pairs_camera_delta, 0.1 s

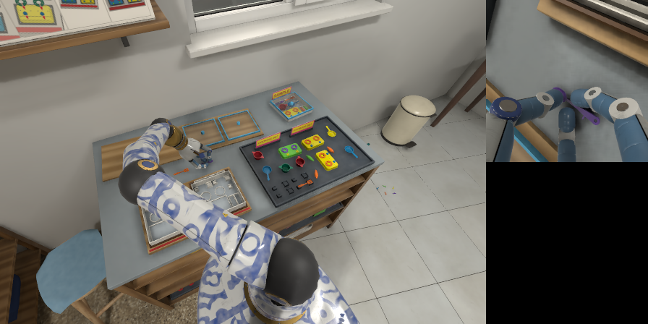R -155 -5 965, 47 42 78, -82 55 19, 11, tips 0 -14 146, 12 6 146, -12 7 146. Base. Camera 781, 0 -61 -79

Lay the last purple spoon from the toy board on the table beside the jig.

position x=+0 y=+0 z=+0 grip=+3 thumb thumb_x=+0 thumb_y=-1 thumb_z=+1 index index_x=+1 index_y=+1 index_z=+1 middle middle_x=-1 middle_y=+1 middle_z=+0 | base forward=+0 left=+0 turn_left=+0.0
